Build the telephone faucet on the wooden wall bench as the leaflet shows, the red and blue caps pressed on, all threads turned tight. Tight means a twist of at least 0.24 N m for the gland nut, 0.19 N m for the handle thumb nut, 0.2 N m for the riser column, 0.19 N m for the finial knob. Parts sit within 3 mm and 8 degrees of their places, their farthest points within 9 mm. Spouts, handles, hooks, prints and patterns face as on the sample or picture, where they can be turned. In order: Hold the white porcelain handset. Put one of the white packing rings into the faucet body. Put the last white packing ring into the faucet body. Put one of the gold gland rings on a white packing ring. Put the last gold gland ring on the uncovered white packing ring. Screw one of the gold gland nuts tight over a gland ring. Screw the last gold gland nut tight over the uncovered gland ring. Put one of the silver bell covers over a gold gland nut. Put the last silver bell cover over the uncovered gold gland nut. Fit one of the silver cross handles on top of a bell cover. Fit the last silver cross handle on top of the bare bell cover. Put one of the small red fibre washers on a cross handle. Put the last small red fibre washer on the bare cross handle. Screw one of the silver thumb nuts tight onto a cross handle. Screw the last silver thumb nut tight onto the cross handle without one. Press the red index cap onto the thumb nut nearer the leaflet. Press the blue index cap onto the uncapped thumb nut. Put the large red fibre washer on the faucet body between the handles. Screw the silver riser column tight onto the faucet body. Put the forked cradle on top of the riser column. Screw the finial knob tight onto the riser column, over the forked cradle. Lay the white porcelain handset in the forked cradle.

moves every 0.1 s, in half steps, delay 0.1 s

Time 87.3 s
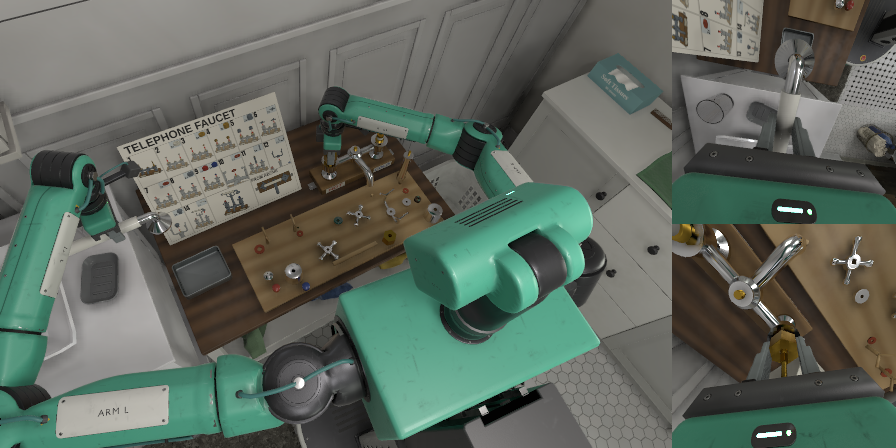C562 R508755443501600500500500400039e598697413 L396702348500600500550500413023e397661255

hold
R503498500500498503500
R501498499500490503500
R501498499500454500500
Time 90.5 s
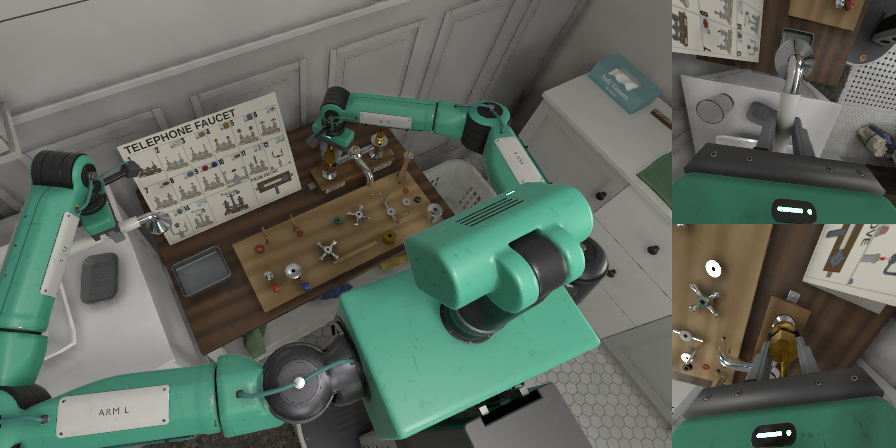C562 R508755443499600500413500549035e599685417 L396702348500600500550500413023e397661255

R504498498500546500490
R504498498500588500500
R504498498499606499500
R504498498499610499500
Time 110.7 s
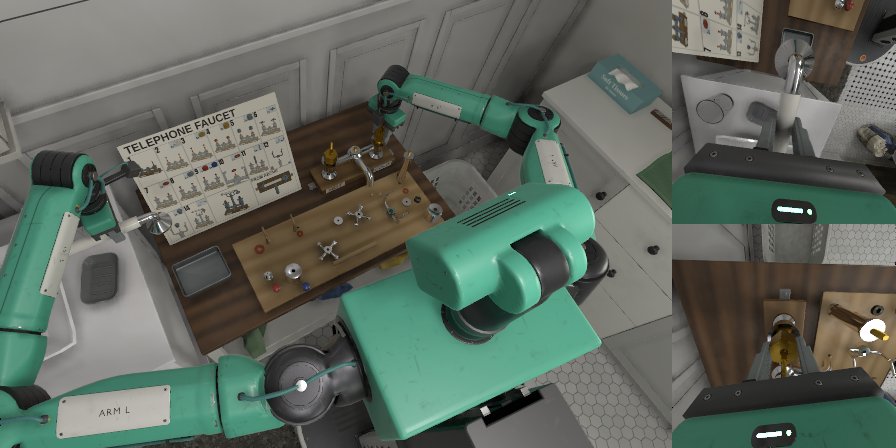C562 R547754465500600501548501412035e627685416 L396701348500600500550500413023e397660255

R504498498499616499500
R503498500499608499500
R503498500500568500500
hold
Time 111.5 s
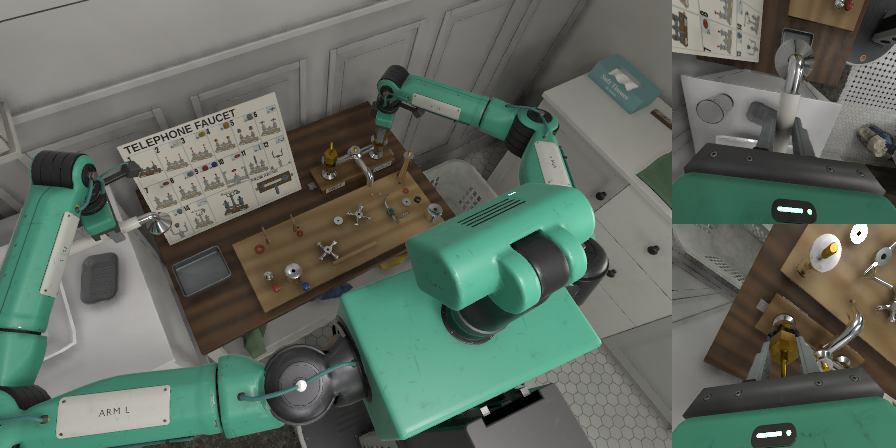C562 R547754465500600500476500403036e627687416 L396702348500600500550500413023e397660255

R504498498
hold
R503496497500492500500
R501498499500452500500
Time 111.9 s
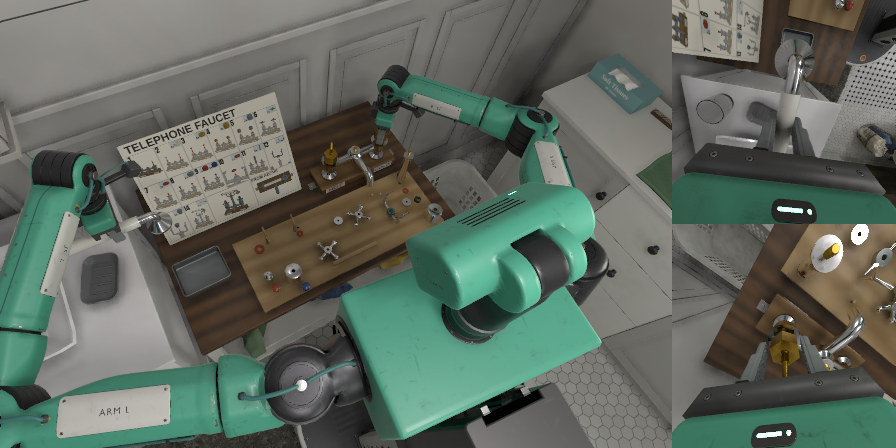C562 R547755466500600500477500403047e627687416 L396702348500600500550500413023e397660255

R501498499500408500500
R501498499499388501500
R504498498499386501500
R504498498501388501500
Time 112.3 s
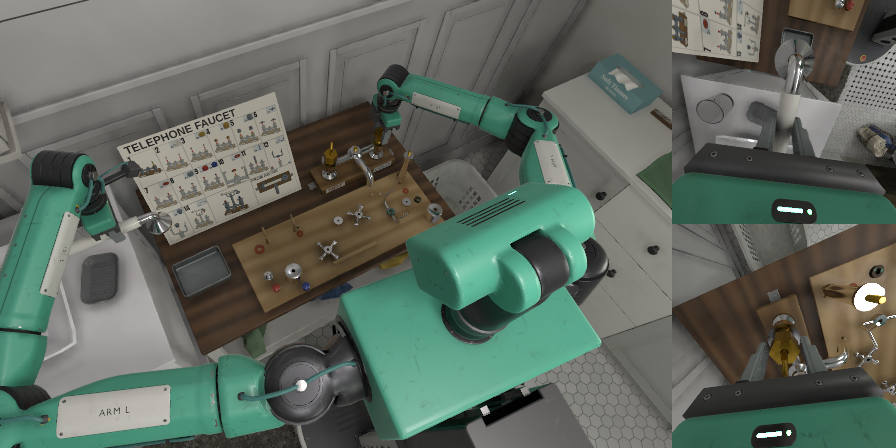C562 R547754466500600499543499410047e626686416 L396702348500600500550500413023e397660255

R503498497501386501500
R503498497500386500500
R503498500500388500500
R503498500500386503500
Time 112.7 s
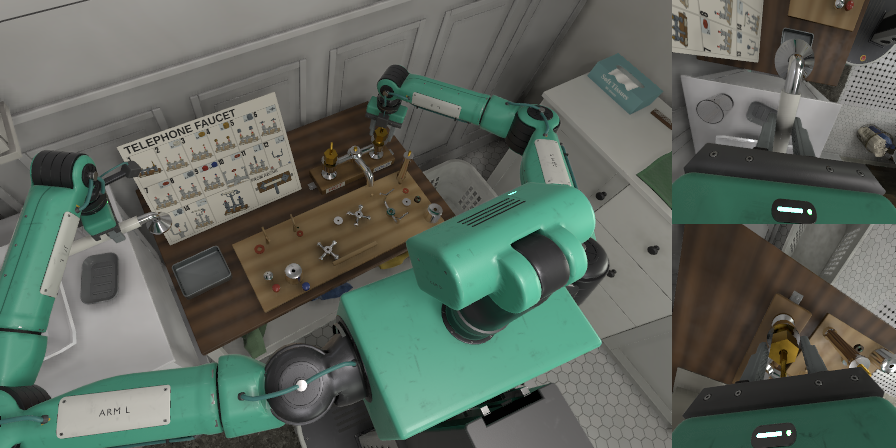C562 R547754465501600500597499475047e627685416 L396701348500600500550500413023e397660255

R501498499500386503500
R503498497501386501500
R503498497500386500500
R503498500500386500500e493492502
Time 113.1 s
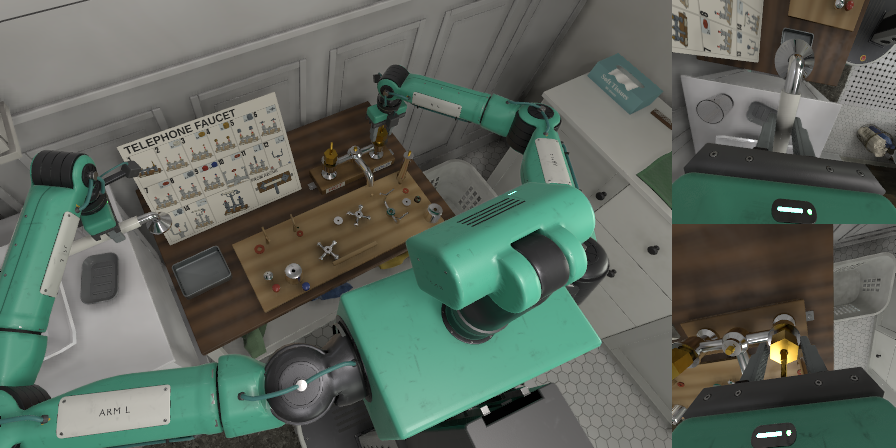C562 R547754465500600500581500558047e627684416 L396702348500600500550500413023e397660255

R503498500499386501500
R504498498499386501500
R503498497500386503500
R501498499501386501500
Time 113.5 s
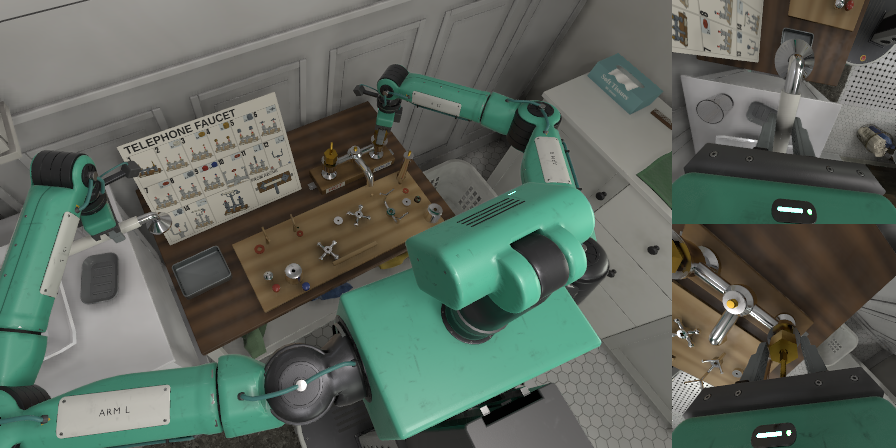C562 R547754465500600500497500600047e626682417 L396702348500600500550500413023e397660255

R503498500501386501500
R503498500499386501500
R504498498499388501500
R503498497501388501500
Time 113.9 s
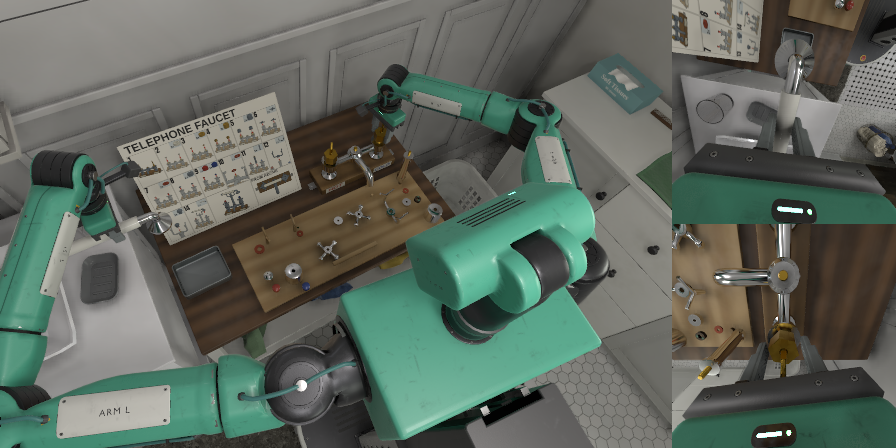C562 R547754466500600500428501570047e626682417 L396702348500600500550500413023e397660255

R503498497501386501500
R501498499500386500500e489490503
R503498500500394500500
R501498499499434501500
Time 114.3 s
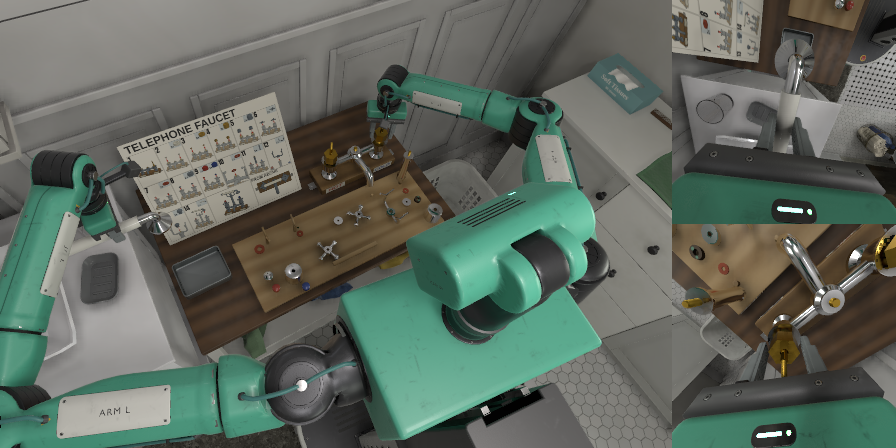C562 R547754466500600500402500482047e626680417 L396702348500600500550500413023e397660255

R504500498500478500500
R504498498
hold
hold
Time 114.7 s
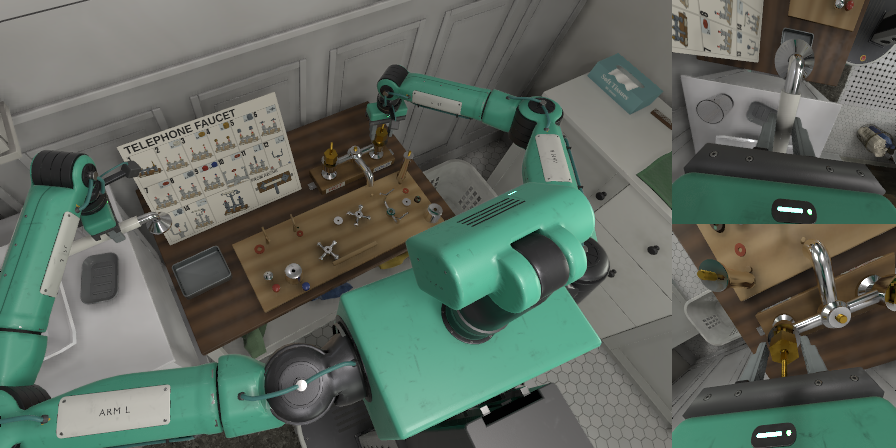C562 R547754465500600500404500472047e626680417 L396702348500600500550500413023e397660255

hold
R501498499499500501460
R501498499499500501460
R504500498500500500460
hold
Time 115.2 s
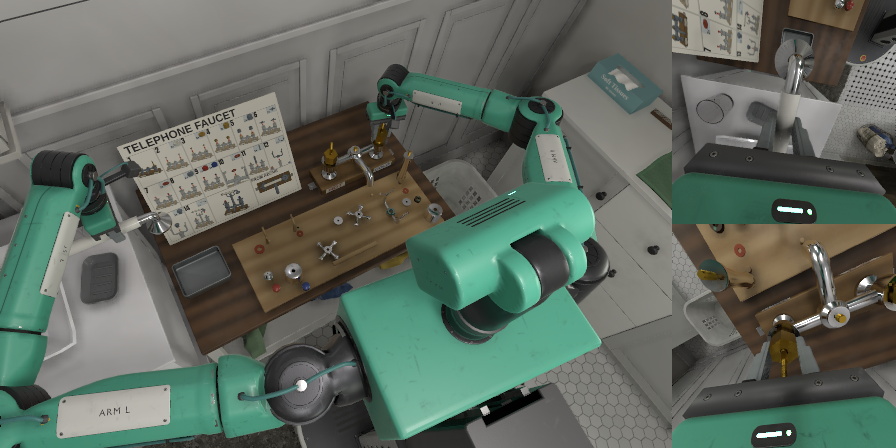C562 R547754466500600500404500472035e626680417 L396702348500600500550500413023e397660255

R504500498500526500500
R503500497500572500500
R503500497500604500500
R503500497500614500500
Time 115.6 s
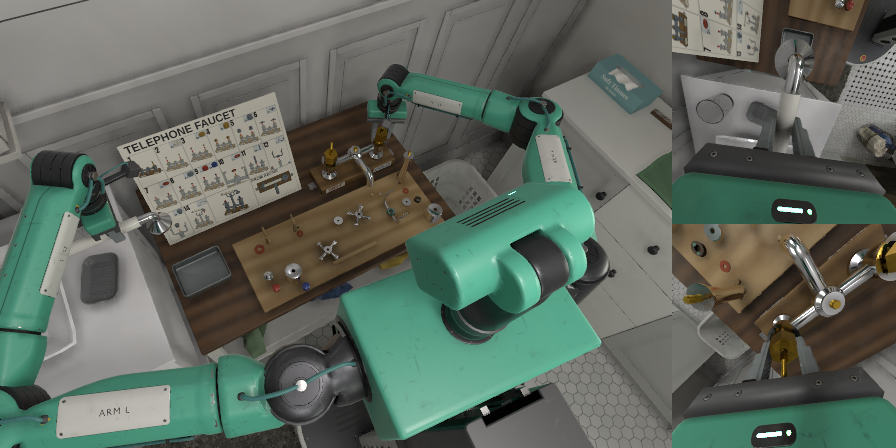C562 R547754466500600500402500519035e627680417 L396702348500600500550500413023e397660255

R503500497499614499500
R501500499499612499500
R501500499499614499500
R501498499499614499500
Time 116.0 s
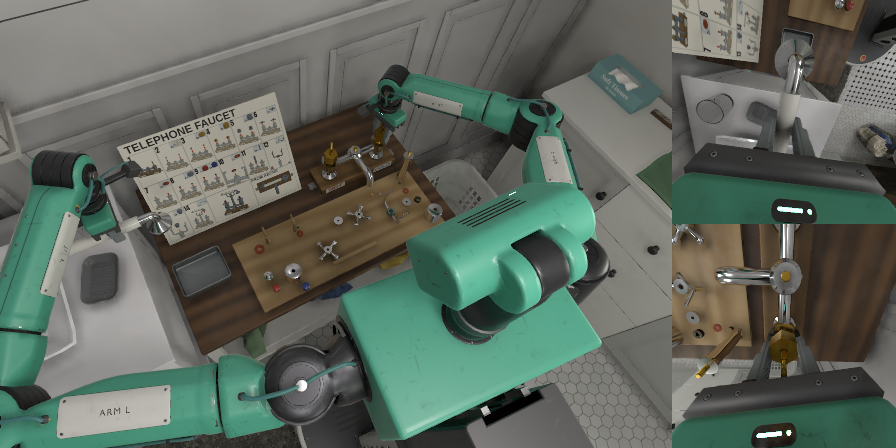C562 R547754465499600500442499582035e627681417 L396701348500600500550500413023e397660255

R503498497497612497500
R501498499496614499500e492498500
R501498499496614499500
R501498499496614499500
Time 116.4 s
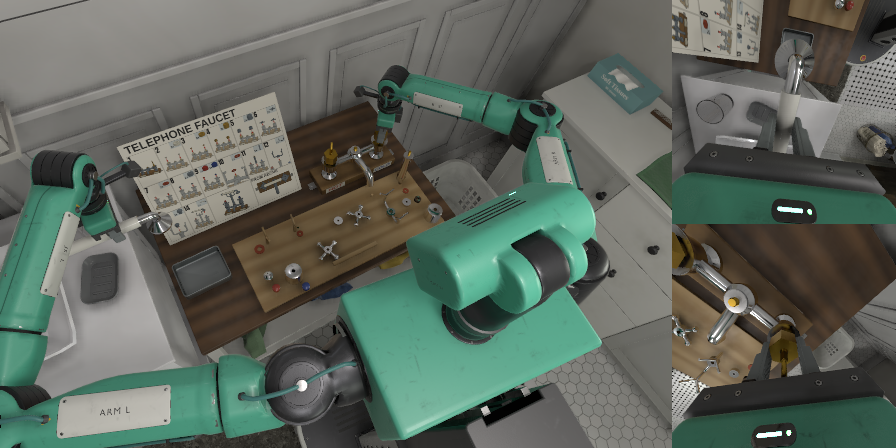C562 R547754465499600501536499593035e627682417 L396701348500600500550500413023e397660255

R501498499496614499500
R501498499494614500500
R501498499496614502500
R503498500496614502500
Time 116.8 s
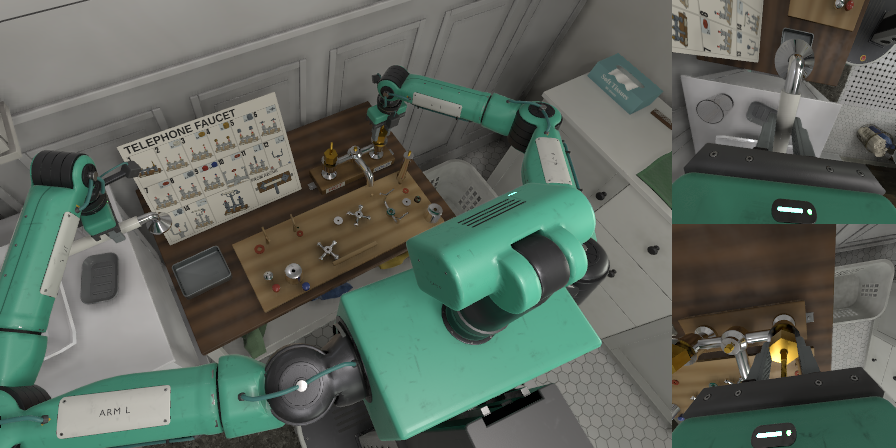C562 R547754465500600501595499532035e627683416 L396702348500600500550500413023e397660255

R503498500496614502500
R503498500496614502500
R503498500496612502500
R503498500497612503500
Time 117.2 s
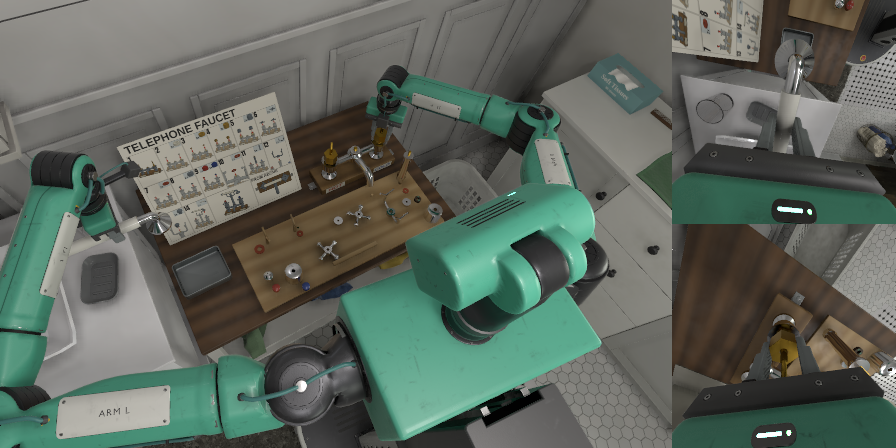C562 R547754465500600501591500458035e627684416 L396702348500600500550500413023e397660255

R503498500499614501500
R503498500499614501500
R503498500499614501500e494504500
R503498500499612501500
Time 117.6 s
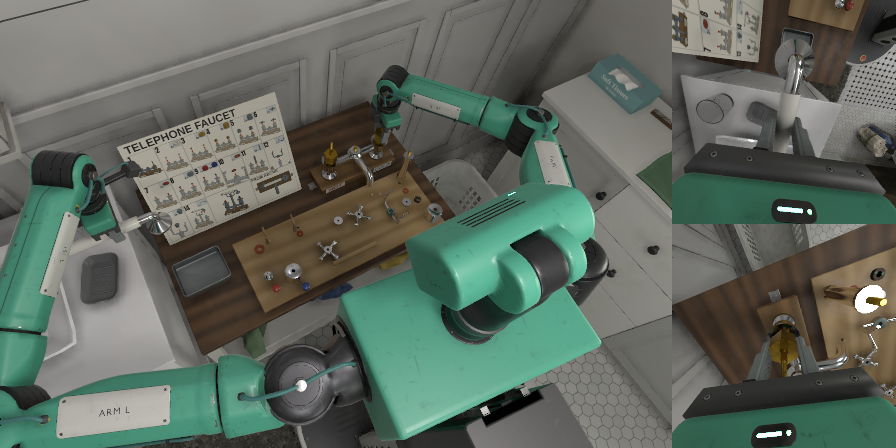C562 R547755465500600500515500401035e627686416 L396702348500600500550500413023e397660255

R503498500499588501500
R503498500499542501500
hold
hold
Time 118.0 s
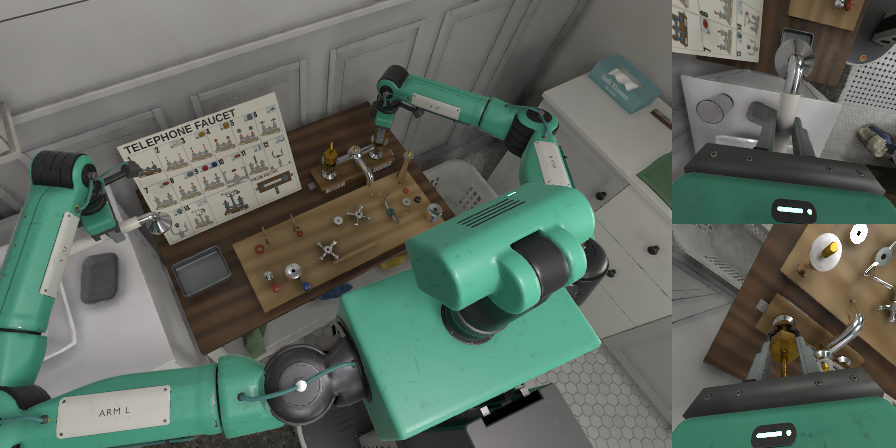C562 R547755465500600500475500403035e627687416 L396701348500600500550500413023e397660255

R503498500499500501512
hold
hold
R503498497
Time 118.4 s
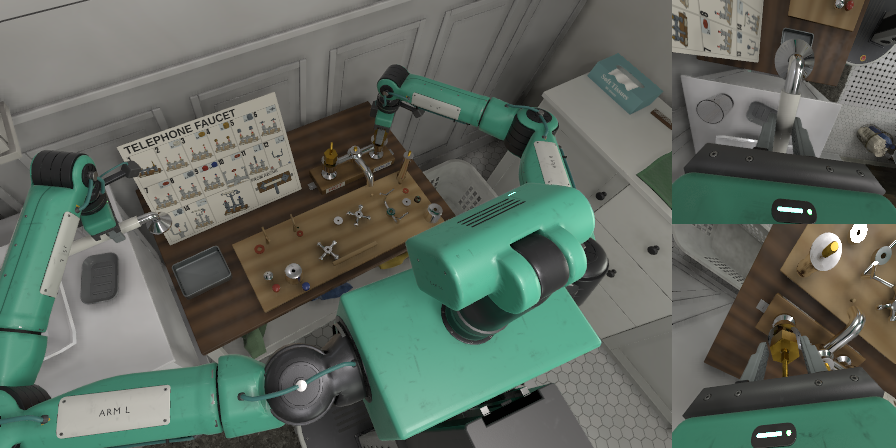C562 R547755466500600500475500403047e627687416 L396702348500600500550500413023e397660255

R503498497500492500500
R503498497501452501500
R503498497500412503500
R504498498499396501500
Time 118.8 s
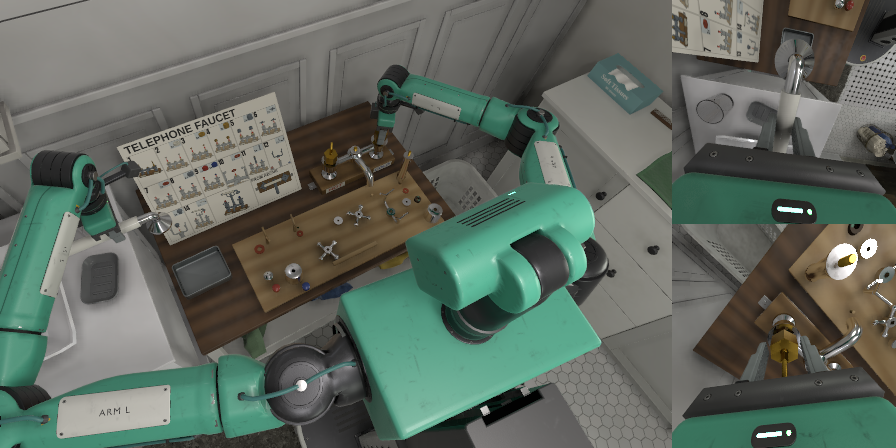C562 R547755465500600500500500400047e627686416 L396702348500600500550500413023e397660255

R503498500501392501500
R501498499501390501500
R503498497501392501500
R503498497501392501500
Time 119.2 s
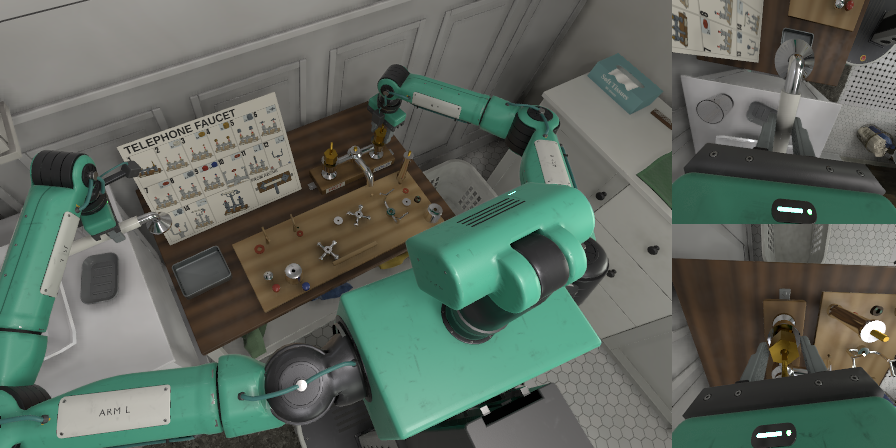C562 R547754465500600500581500441047e627685416 L396702348500600500550500413023e397660255

R503498500501392501500
R503498500501392501500
R501498499501392501500e492490503
R501498499501390501500
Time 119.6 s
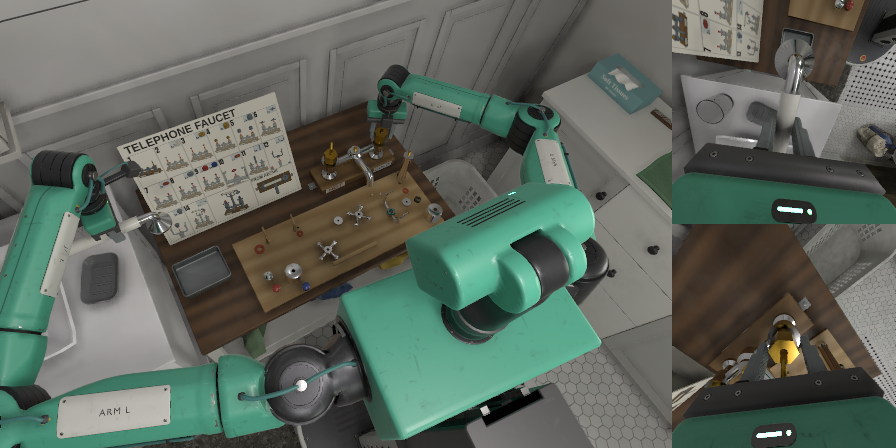C562 R547755465500600500600500510047e627684416 L396702348500600500550500413023e397660255

R503498497500390500500
R503500497500392500500
R504498498500392503500
R504498498500392503500
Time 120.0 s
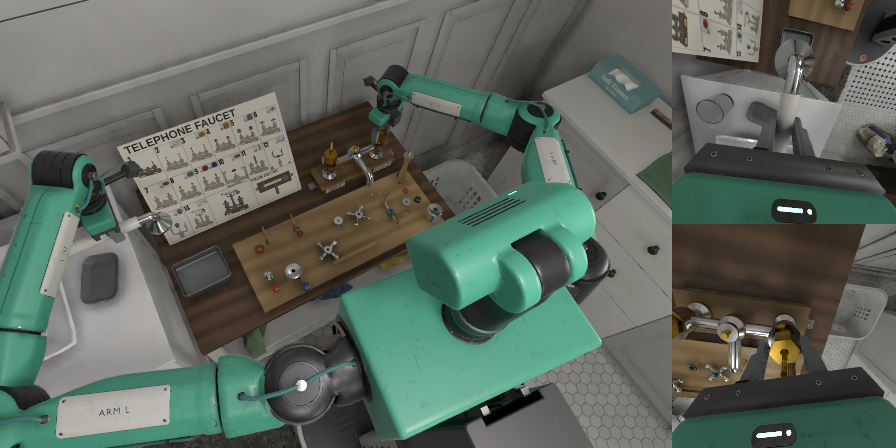C562 R547755465500600500550501586047e627682416 L396702348500600500550500413023e397660255

R503498500501392501500
R501498499501390501500
R501498499501390501500
R503498500500390500500
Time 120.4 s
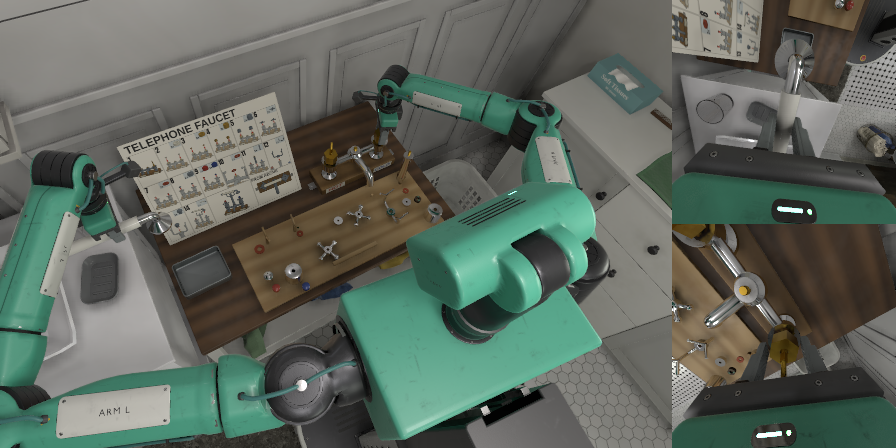C562 R547755465500600500480500598047e627682417 L396702348500600500550500413023e397660255

R504498498500398500500
R503498497500438503500
hold
R504500498500498500500
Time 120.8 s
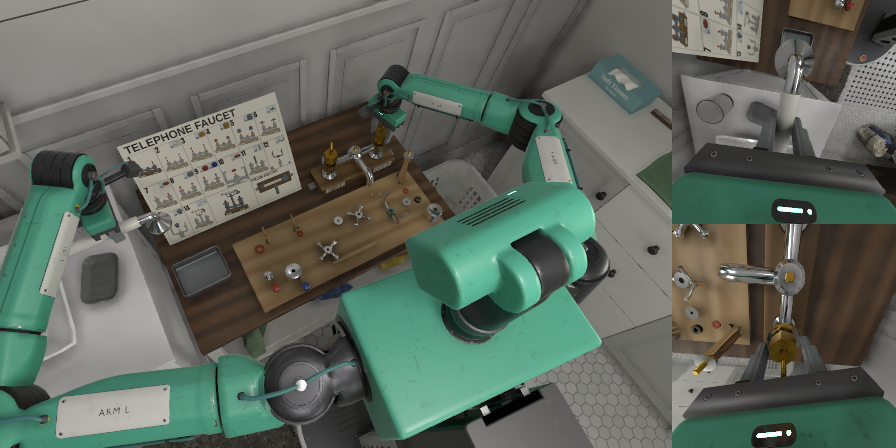C562 R547754465499600500428500570047e627681417 L396702348500600500550500413023e397660255

hold
R501498499500500500460
R501498499500500500460
R501498499500500500460
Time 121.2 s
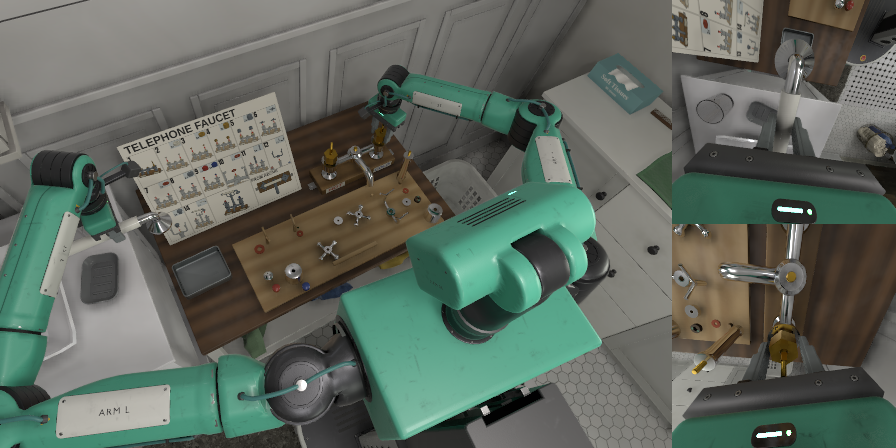C562 R547755465500600500428500570035e627682417 L396702348500600500550500413023e397660255

R503498500500500500490
R503498500500508500490
R503498500500546500490
R503498500500588497500
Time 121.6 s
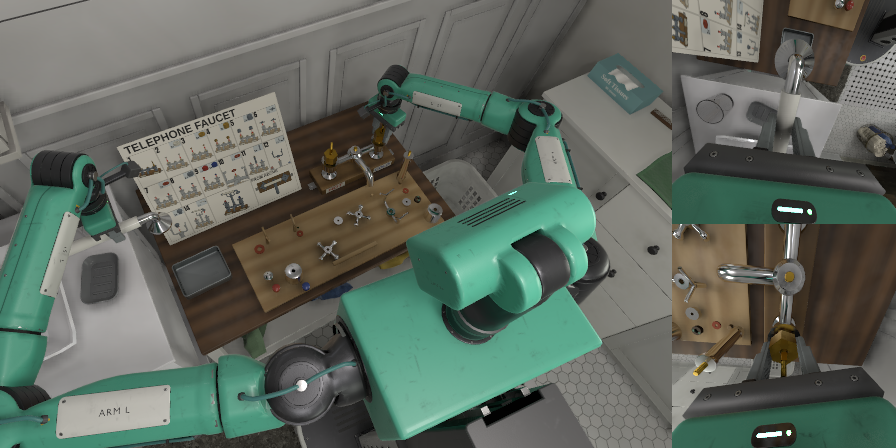C562 R547755465499600500440500580035e626682417 L396702348500600500550500413023e397660255

R503498500500606497500e490498502
R503498500500610497500
R503498500500610497500
R503498500500610497500
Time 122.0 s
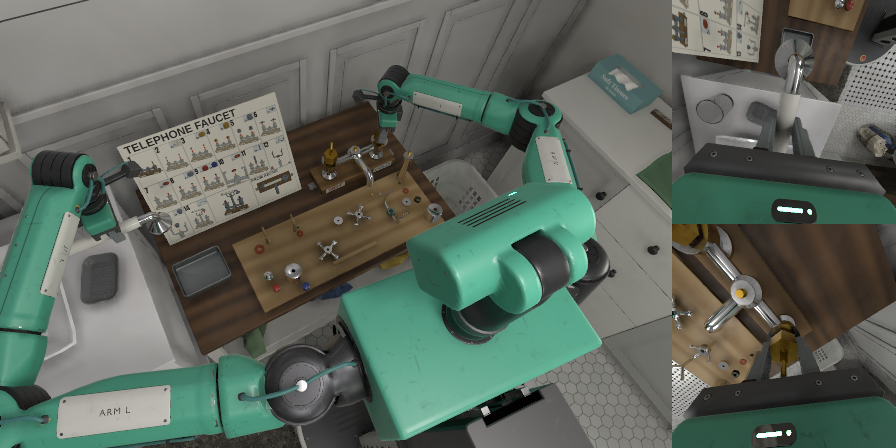C562 R547755465499600500508500600035e627682417 L396702348500600500550500413023e397660255

R503498500499608499500
R503498500499608499500
R503498500499610499500
R503498500499608499500
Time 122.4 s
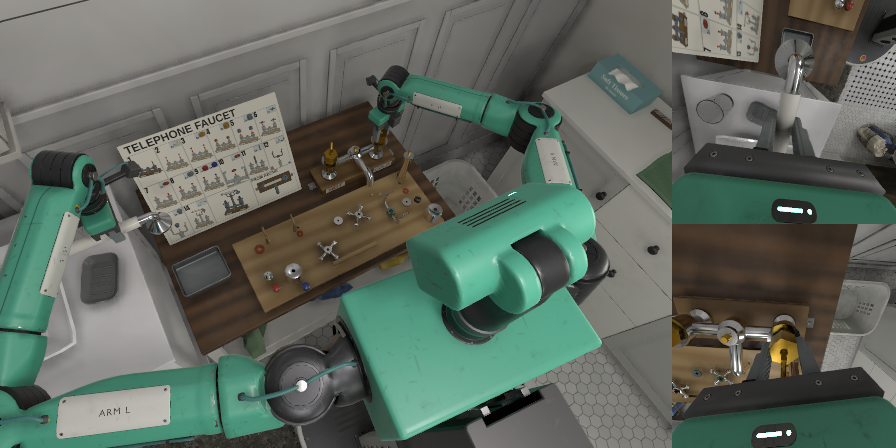C562 R547755465500600501585500552035e627683416 L396701348500600500550500413023e397660255

R503498500499608499500
R503498500499610499500
R503498500499610499500e490500502
R503498500499608499500
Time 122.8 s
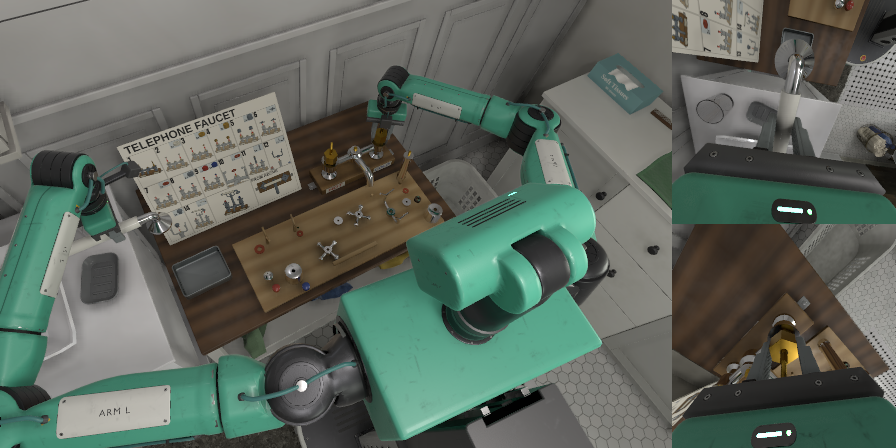C562 R547755465500600501596501471035e627684416 L396702348500600500550500413023e397660255

R503498500499608499500
R503498500499608499500
R503498500499608499500
R503498500499608499500
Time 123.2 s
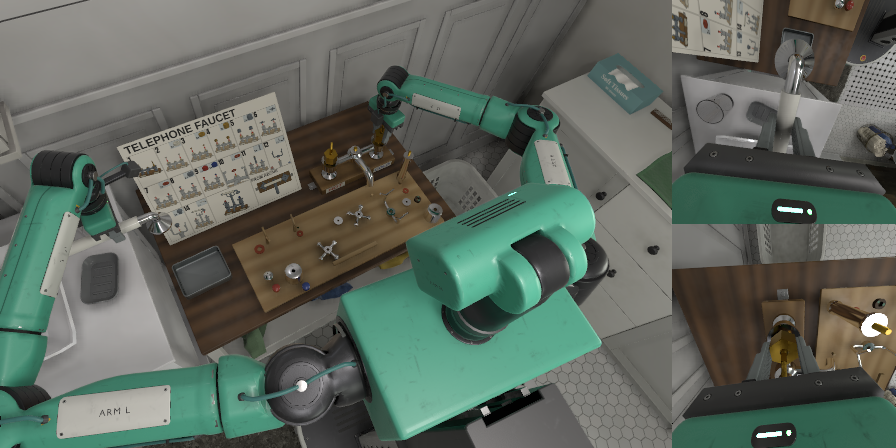C562 R547755465500600501543501410035e627686416 L396702348500600500550500413023e397660255

R503498500499608499500
R503498500500600500500
R503498500499564501500
R503498500499522501500
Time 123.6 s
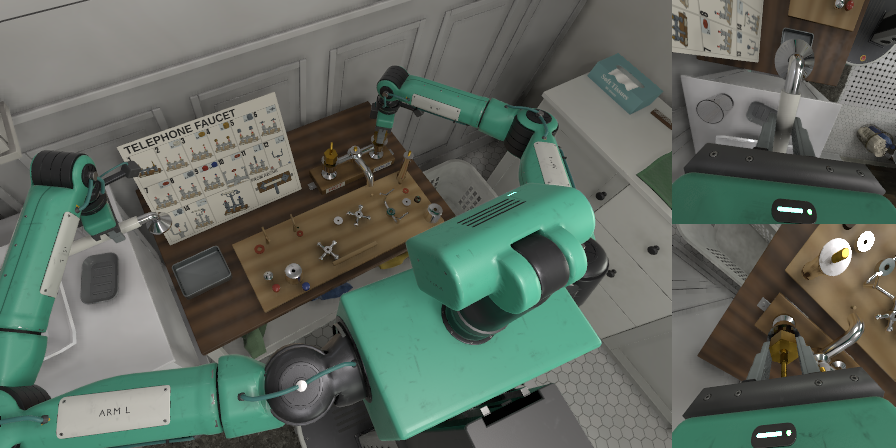C562 R547755465500600500476500403035e627687416 L396702348500600500550500413023e397660255

hold
hold
R503498500500498500512
hold
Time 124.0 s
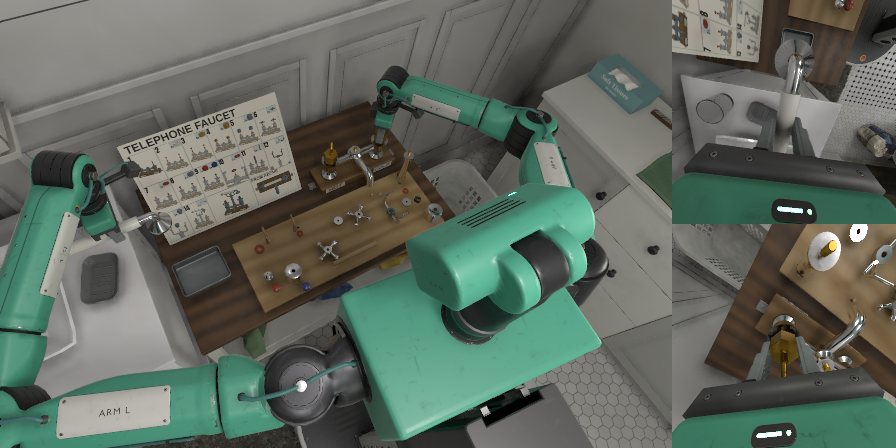C562 R547755465500600500474500403035e627687416 L396702348500600500550500413023e397660255

hold
hold
R503498497499492501500
R503498497499454501500
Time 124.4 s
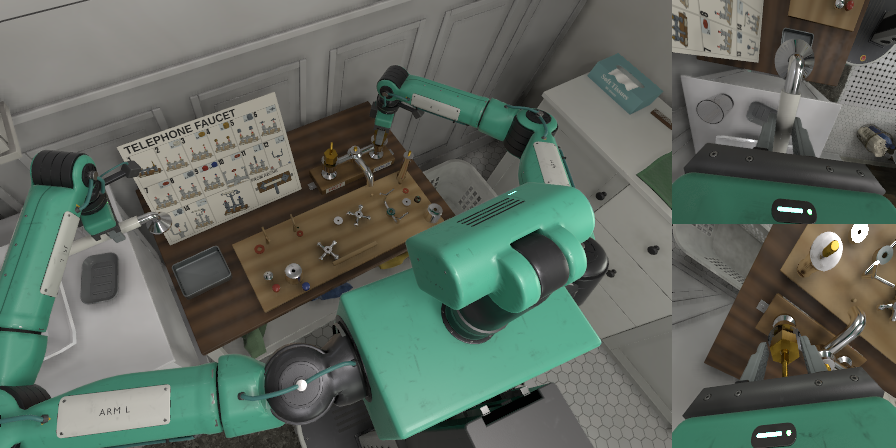C562 R547755465500600500477500403047e627687416 L396702348500600500550500413023e397660255

R503498500500412500500
R503498500500394500500
R503498497500390500500e494488503
R503498497501390501500
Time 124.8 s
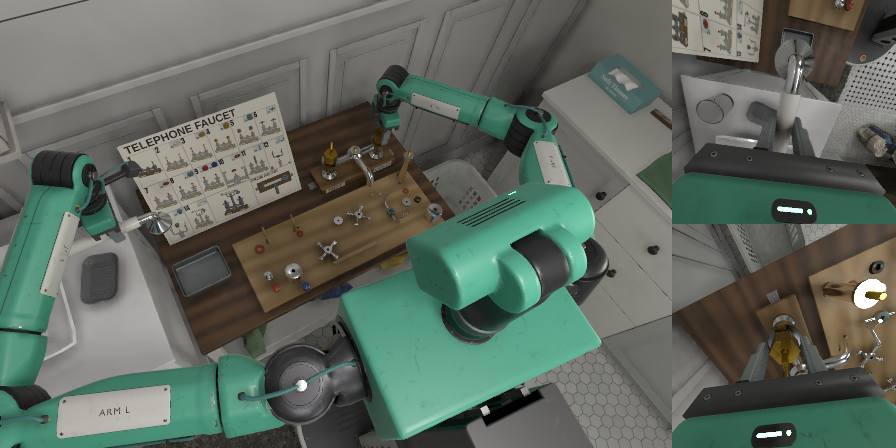C562 R547755466501600500540499408047e626687416 L396702348500600500550500413023e397660255

R504498498500392503500
R503498500499392501500
R503498500500390500500
R501498499501392501500
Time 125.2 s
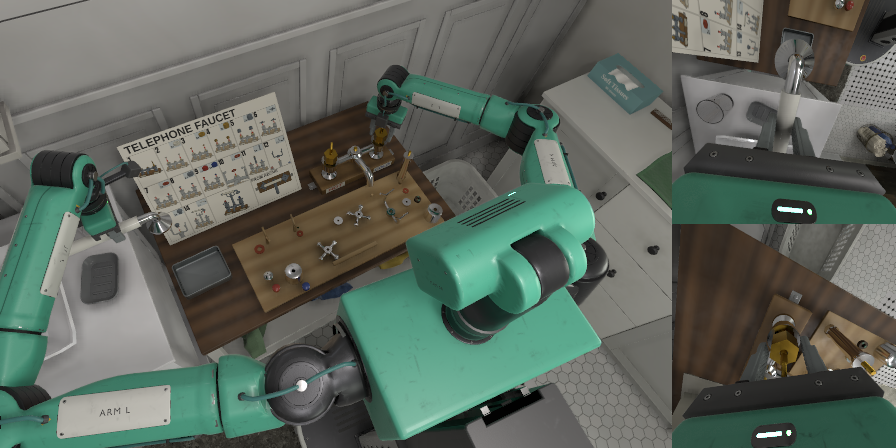C562 R547755466500600500595499468047e626685416 L396701348500600500550500413023e397660255

R503500497501392501500
R503500497500392500500
R504498498499390501500
R503498500499392501500
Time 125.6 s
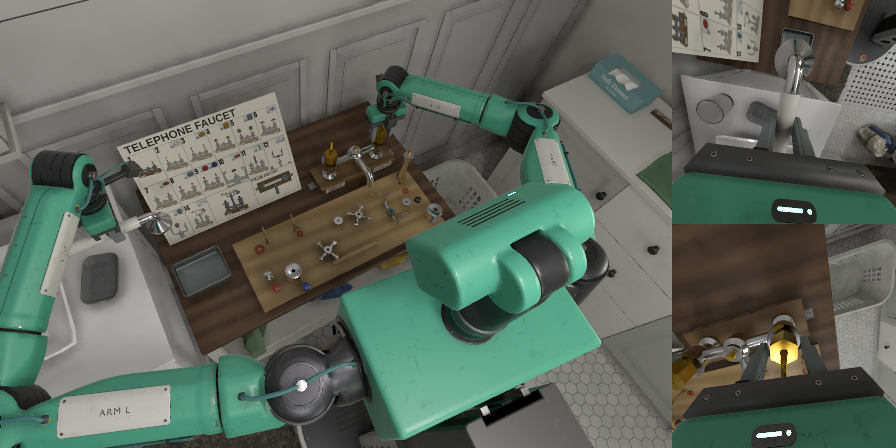C562 R547755465501600500587499549047e626684416 L396701348500600500550500413023e397660255

R503498500500392500500
R503498497501392501500
R503498497500390503500
R503498497499390501500e492490503
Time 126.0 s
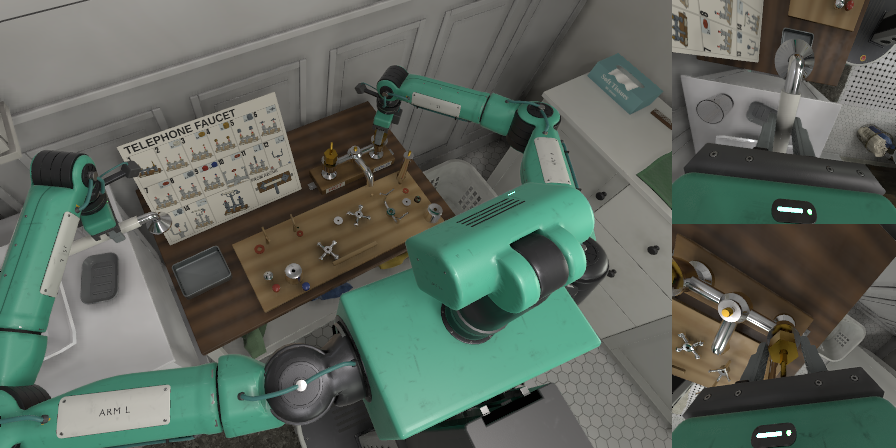C562 R547755466500600500522500598047e626683417 L396702348500600500550500413023e397660255

R501498499500392500500
R503498500501392501500
R503500497499398501500
R504498498499438501500
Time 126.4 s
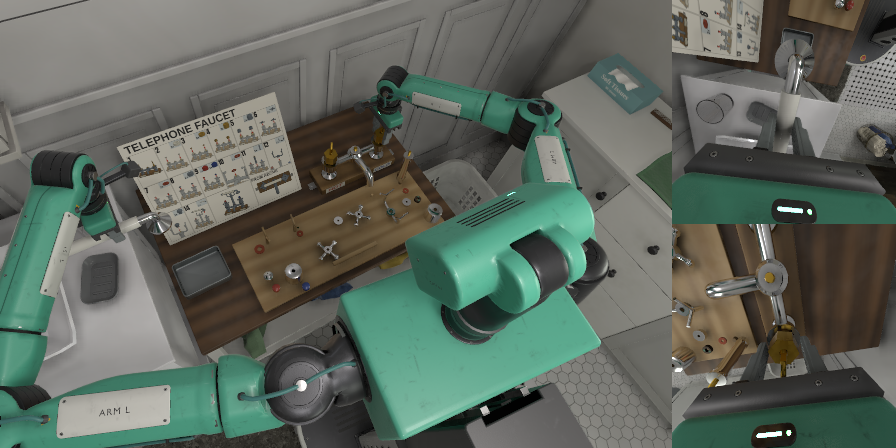C562 R547755465500600500436500577047e626681417 L396702348500600500550500413023e397660255

R503498500500480500500
hold
R501498499500500500500
hold
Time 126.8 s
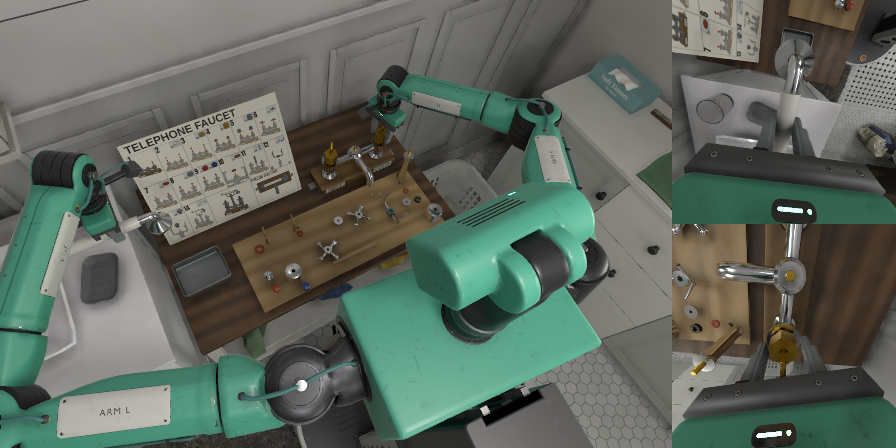C562 R547755466500600500429500570047e626681417 L396702348500600500550500413023e397660255

R503498497500500500460
R504498498500500500460
R504498498500500500460
R503498500501500501490
R503498500501508501490
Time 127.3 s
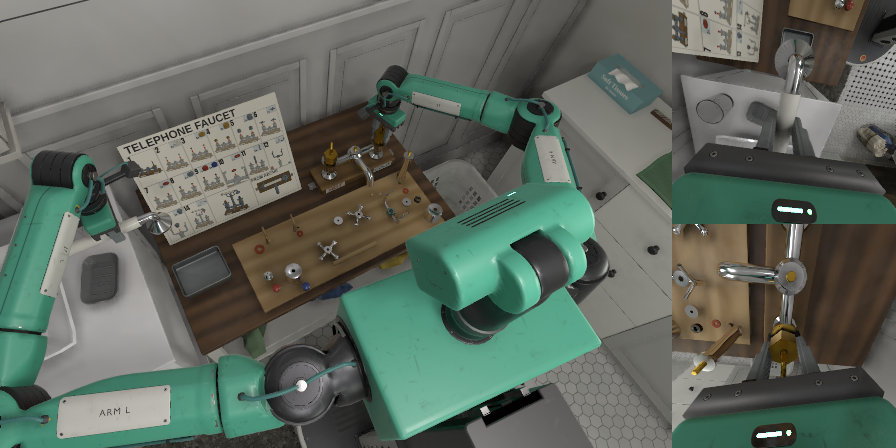C562 R547755465501600500429501570035e626681417 L396702348500600500550500413023e397660255

R503498500501546501490
R503498500501588501500
R501498499501606501500
R503498497500608500500
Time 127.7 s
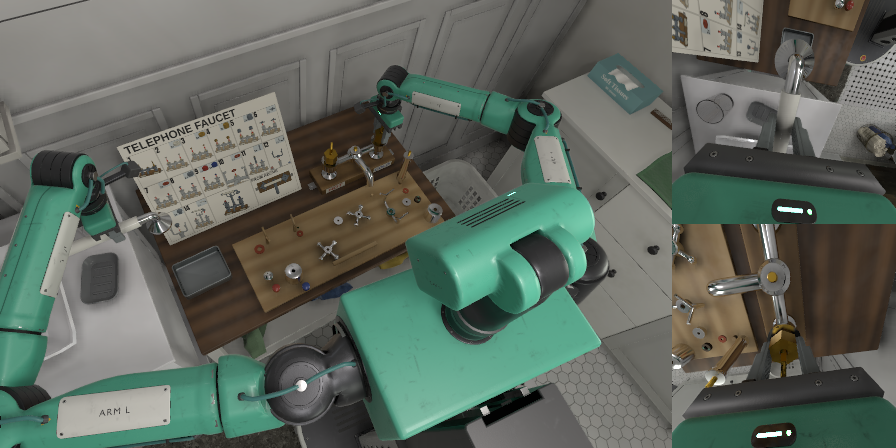C562 R547755465500600500457501591035e626682417 L396702348500600500550500413023e397660255

R503498497500610500500
R503498497500608500500
R503498497501608499500
R504498498500608497500e492500500
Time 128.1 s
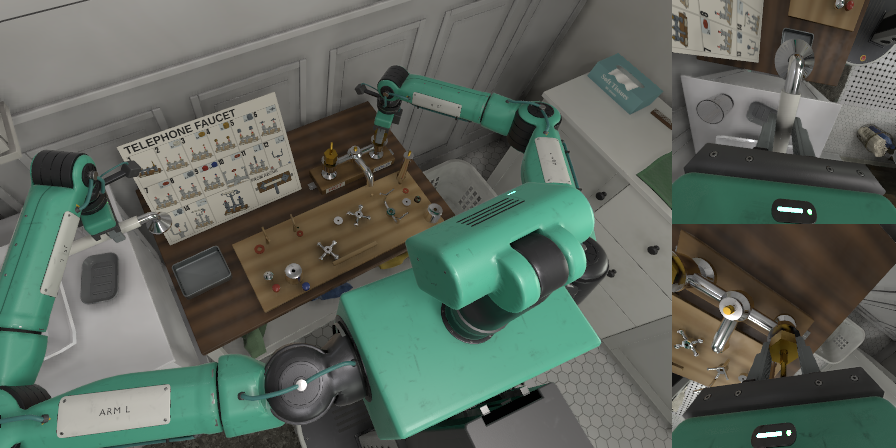C562 R547755465499600500538500592035e627683416 L396702348500600500550500413023e397660255

R504498498499608499500
R504498498499608499500
R504498498499610499500
R504498498499610499500
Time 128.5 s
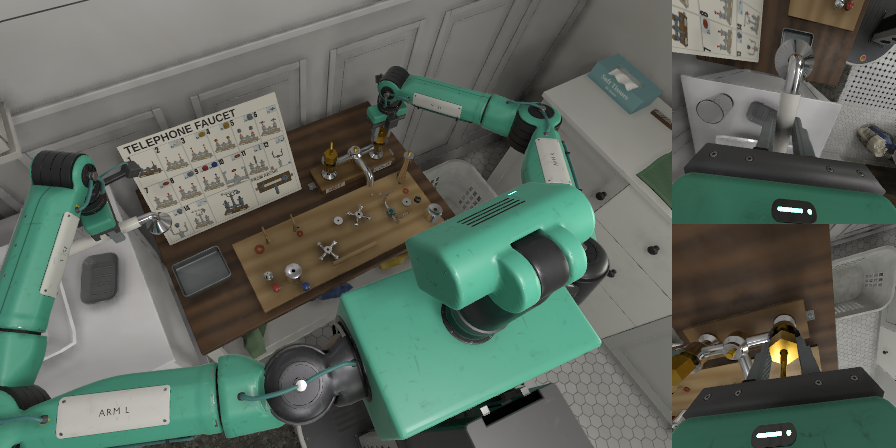C562 R547755465499600501594501534035e627684416 L396702348500600500550500413023e397660255

R503498497497608497500
R503498497497610497500
R504498498496610499500
R504498498496608499500
